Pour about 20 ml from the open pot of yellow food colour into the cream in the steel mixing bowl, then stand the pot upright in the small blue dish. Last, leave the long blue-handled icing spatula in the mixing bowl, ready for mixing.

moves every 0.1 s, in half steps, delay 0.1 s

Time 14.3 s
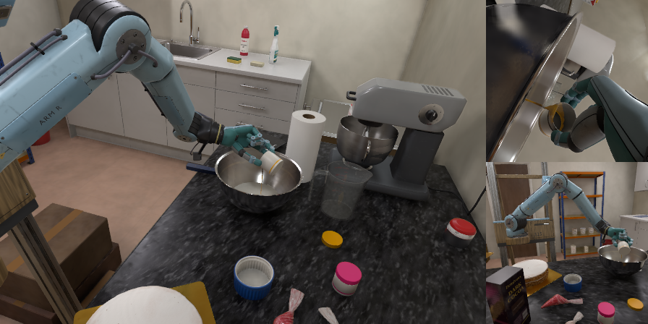C531 R524612446577527442560500580045t516516624i524575626m506576625r490542556l478542551e446526391

hold
Rt499518497i499491498m500490497r500501500
hold
hold
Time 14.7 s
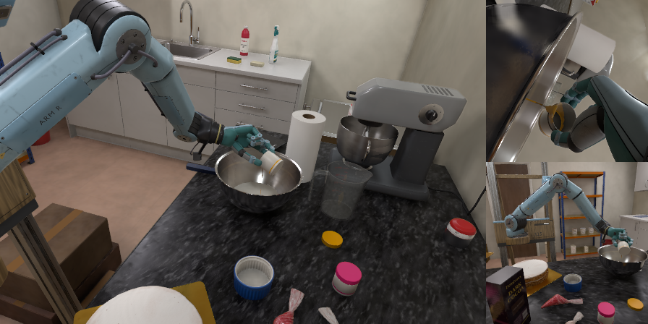C531 R524612446577527442560500580045t516516624i524575625m506576625r490542556l478542551e446526391

R498496499503500503500
R499496498507500508500
R499494498513500517500
R501492498518500526500t502518497
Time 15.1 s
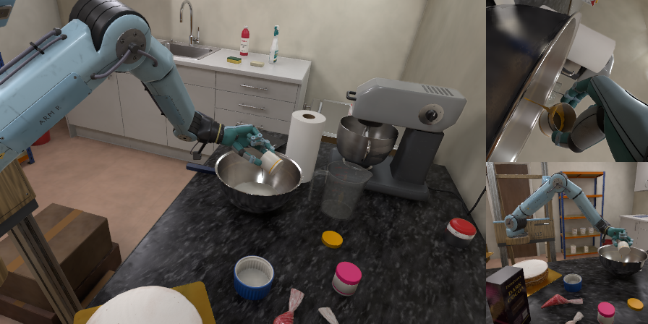C531 R524612446576530443560500580045t514516624i524575625m507576625r490543556l478542551e446524389

R501490498524500533500
R499490496528500538500
R501486496530500539500
R501484496530500539500
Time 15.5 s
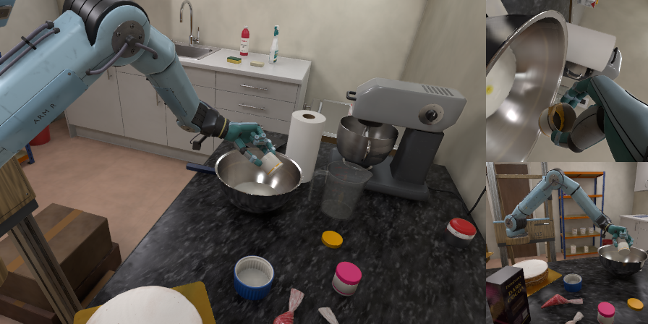C531 R524612445568551448560500580045t515515624i524575625m507576625r490543556l478542551e448519381

R503482495530500539500
R503482495530500539500e521476436
R503482495531500541500
R503484495531500541500
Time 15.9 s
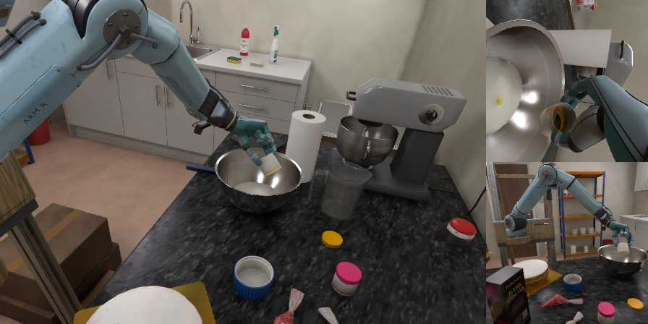C531 R524611445556571457560500580045t516515624i524575625m507576625r490543556l478542551e450515373

R503482495531500541500
R503482495530500539500
R505480494530500539500
R505480496530500539500
